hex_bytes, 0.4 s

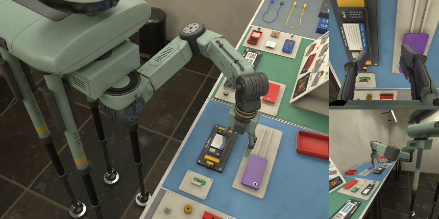R 226 821 628, -2 100 -6, 90 -1 -44, 66. Base. Camera 897, -1 72 69, 100 1 0

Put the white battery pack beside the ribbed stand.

90656A8888087717FD72B800800800
